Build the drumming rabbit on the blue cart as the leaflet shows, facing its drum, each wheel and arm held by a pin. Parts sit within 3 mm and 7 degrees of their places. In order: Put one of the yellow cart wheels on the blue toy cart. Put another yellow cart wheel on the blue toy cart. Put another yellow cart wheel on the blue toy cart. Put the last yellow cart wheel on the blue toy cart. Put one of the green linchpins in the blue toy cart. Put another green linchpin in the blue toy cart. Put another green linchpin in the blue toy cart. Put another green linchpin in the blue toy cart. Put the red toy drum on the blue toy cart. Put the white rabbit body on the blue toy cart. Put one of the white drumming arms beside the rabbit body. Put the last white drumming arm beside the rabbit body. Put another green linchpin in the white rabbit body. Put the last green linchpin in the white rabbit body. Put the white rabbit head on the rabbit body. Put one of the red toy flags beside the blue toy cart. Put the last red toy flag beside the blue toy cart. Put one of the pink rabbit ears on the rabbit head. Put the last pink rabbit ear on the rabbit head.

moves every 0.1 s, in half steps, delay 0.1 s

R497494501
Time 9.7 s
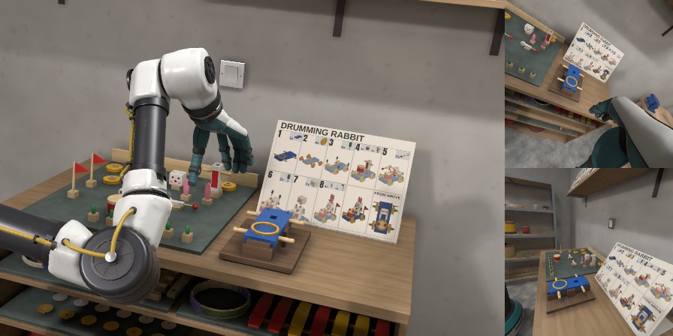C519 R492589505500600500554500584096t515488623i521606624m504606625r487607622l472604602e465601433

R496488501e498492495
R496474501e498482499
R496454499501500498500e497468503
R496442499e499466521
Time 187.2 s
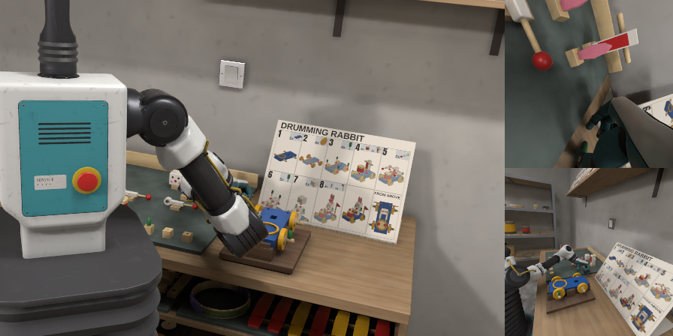C519 R510669643553585494511500599021t516521624i515572626m507543574r490540566l478539560e507636545

R495488496
R490480492
R489472490
R489468490
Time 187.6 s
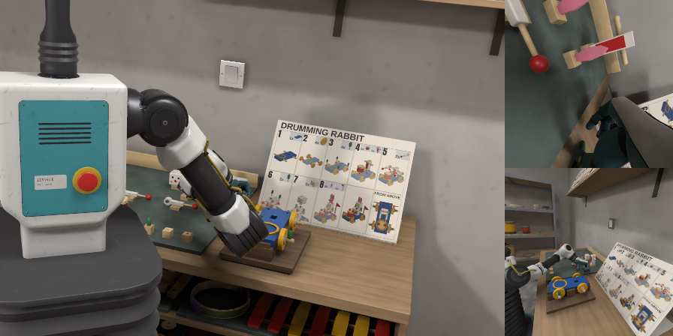C519 R509666642553585495510500599021t515522624i515572626m507543574r490540566l478539560e508635546

R492476493
hold
R498494499
hold
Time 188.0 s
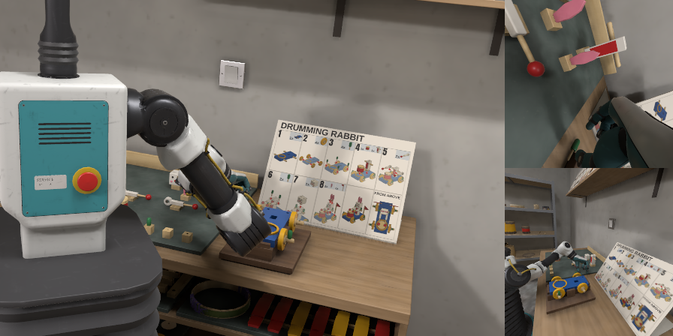C519 R508663641553585494510500599021t515522624i515572626m507543574r490540566l478539560e509635546

hold
hold
hold
R499496497
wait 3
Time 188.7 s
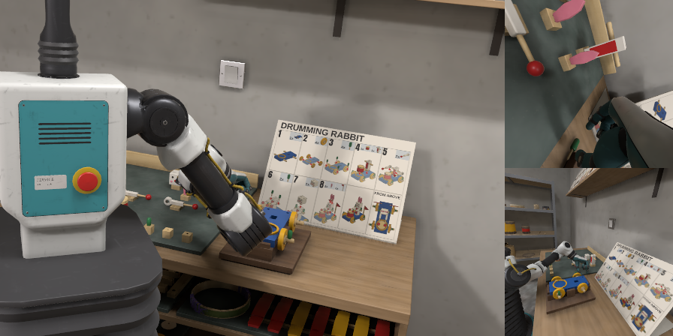C519 R508663641553585494510500599021t515522624i515572626m507543574r490540566l478539560e509634546

R504492499489496500500t500504500i500494500
R513488498480492503500
R520482499470488506500t500504500i500494500
R524482498466486507500t500504500i500496499
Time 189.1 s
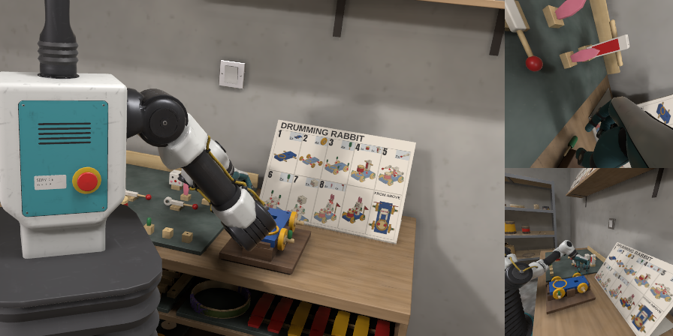C519 R511662640552585487506512599014t515525624i515566626m507543574r490540566l478539560e514630549

R524480498463484508500
R524480498463484508500t500504500i500498500
R524480498463484508500t500503499i500496499m500500499r500500499
R524480498463484508500t500502500i500500501m500501500r500500499
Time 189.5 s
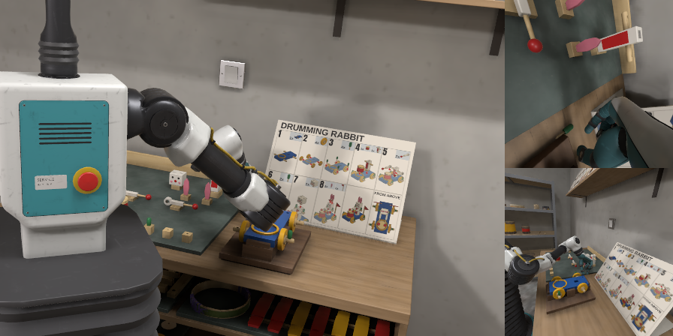C519 R516659640550582471494536593009t515529624i515563625m507543574r490540566l478539560e519621556

R520484497466482511500t501506499i501495499m500500499l501500499
R517490493469480516500t500498501i500501501m500500501r500500501l501500500
R515494493472480520500t500499501i500501500r500500501
R512496491473480522500
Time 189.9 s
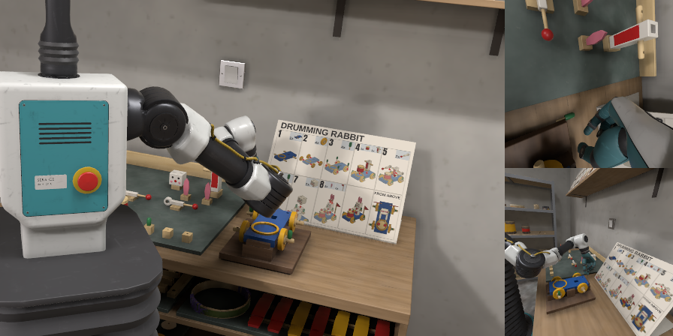C519 R520657638546579460478554581007t515530624i516562625m507543574r490540566l479539559e520615562

R507496492476478525500
R505496493480478527500
R505494493484478528500
R500496494485478531500
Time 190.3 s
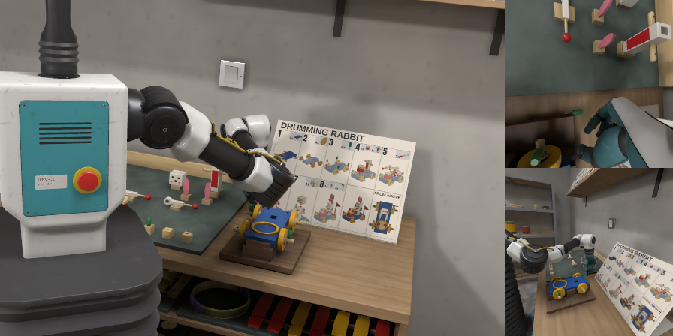C519 R521657637539580454457560568008t515530625i516563625m507543575r490540566l479539560e521611565

R498494495489478532500
R495496496492478533500
R494498500499478533500
R491504501504480536500
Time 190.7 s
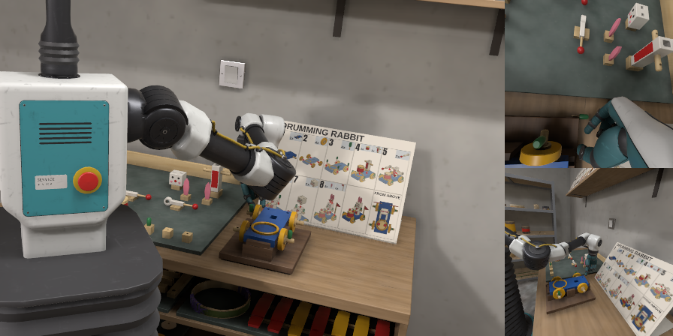C519 R520657637527585455434551556008t515530625i516563625m507543575r490540566l479539560e521608568

R489506502509480535500
R489508502511482534500
R489510502511480534500
R488510504511480536500
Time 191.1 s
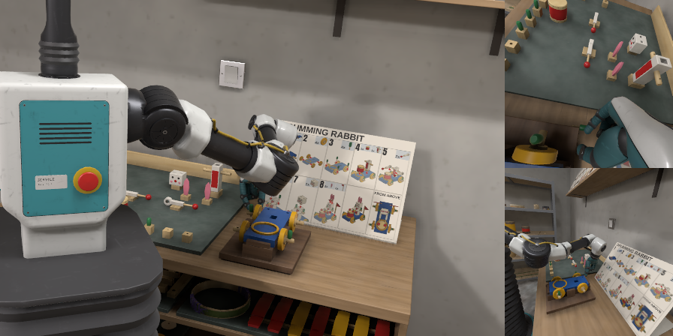C519 R517660638512592463418530548008t515530625i516563625m507543575r490540566l479539560e522606568

R488510504511482536500
R488510504511482534500
R489508502509484529500
R491506501507488522500
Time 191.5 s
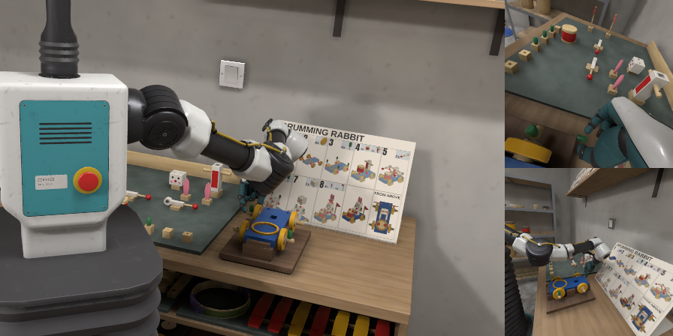C519 R515663640495595470408507538008t515530625i516563625m507543575r490540566l479539560e518606572

R494502500504494512500
R497498497
hold
hold
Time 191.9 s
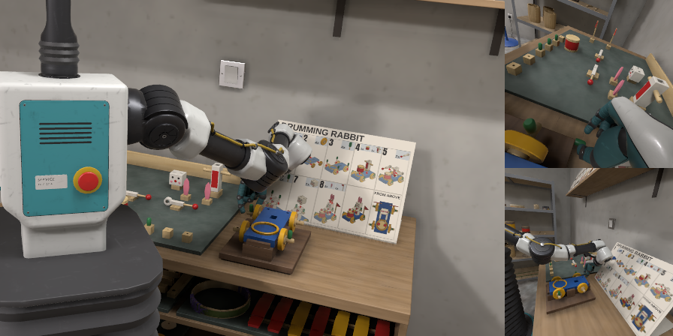C519 R514663640490595471407501536008t515530625i516563625m507543575r490540566l479539560e516607574

hold
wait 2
R498494493
hold
hold
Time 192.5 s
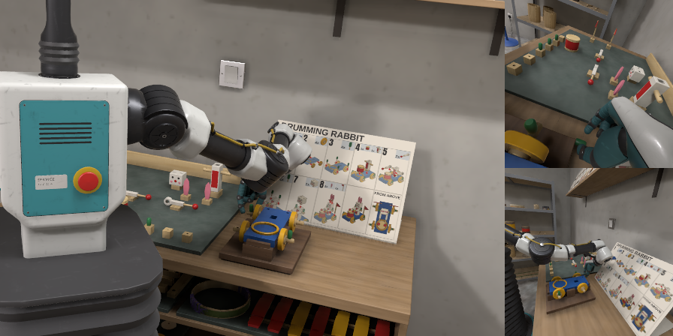C519 R514663640491595471407502536008t515530625i516563625m507543575r490540566l479539560e517607573

R497496497
hold
hold
R497506497
R495516496
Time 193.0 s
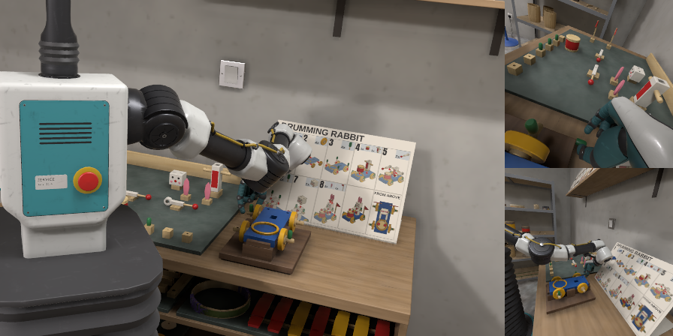C519 R514664640490595471407502536008t515530625i516563625m507543575r490540566l479539560e517607573

R495522496499500502500
R495522496
R497516497
R498510495
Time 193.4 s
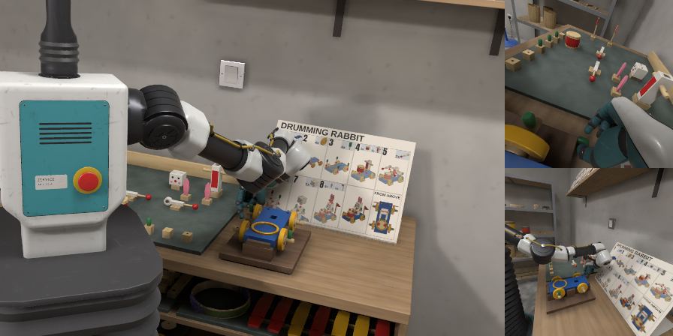C519 R513669640489595471407501536008t515530625i516563625m507543575r490540566l479539560e513608576

R498502495
hold
hold
R498498495
hold
R498500495t500499499
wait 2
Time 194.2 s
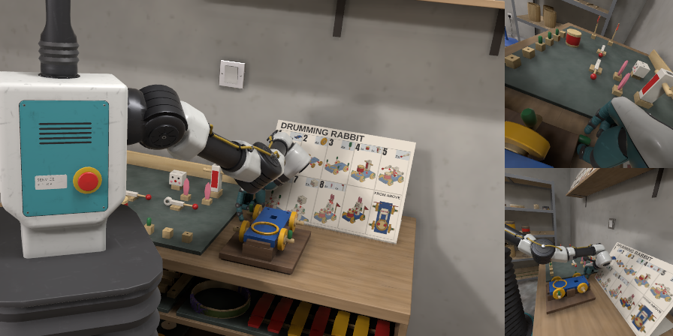C519 R513670640490595471407501536008t515530624i516563625m507543575r490540566l479539560e513609576

R498498495i499501500
hold
Rt500502500i500498500m500500499r500500499
Rt500506499i501494498m500500497r500500497l500500498
Rl500500497
Rt500503499i500496499m500500497r500500497
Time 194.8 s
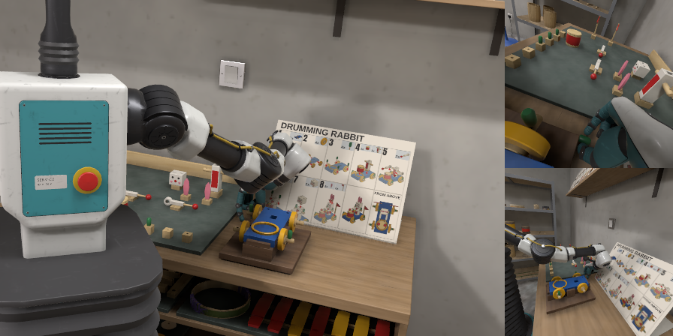C519 R513670640490595471407501536003t516533623i516558624m507543572r490540564l479539558e513609576

Ri500500501m500500497r500500497l500500497
Rt499497501i499503502m500500497l500501498
Rt500498501m500500499r500501499l500501499
Ri500502501r500501501l500500501
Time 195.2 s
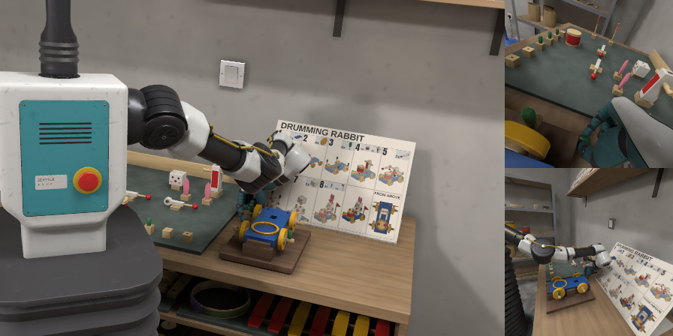C519 R513670640490595471407501536004t515532623i516558625m507544569r490540561l479540555e513609576

Rt500500501i500501500m500500501
Rt500501500
hold
Ri500499500m499500501r500500501l501500501
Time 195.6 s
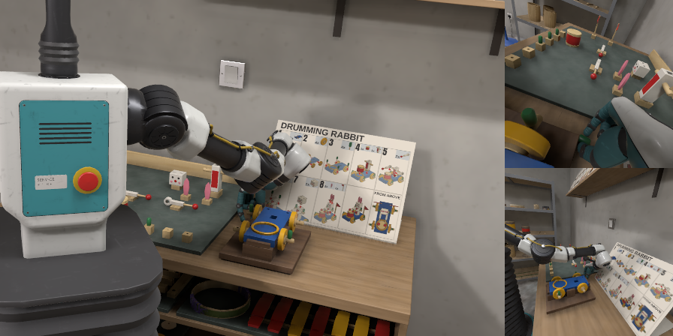C519 R514670640490595471407501536004t516533624i516559625m507544570r490541562l478539556e513609576

R495486496
R491472497
R478466501500498500500
R464476504
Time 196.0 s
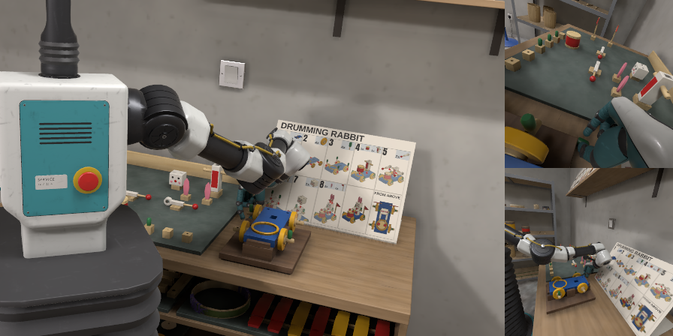C519 R512666640490595471407501536003t515533624i516558625m506544571r490541563l479539557e515608574

R452486508500496500500t499503501i500497501m500500503r500499503l500500502
R449494512500496500500
R456500510t499503500i500496500
R470506506t500505500i501494500l500500501
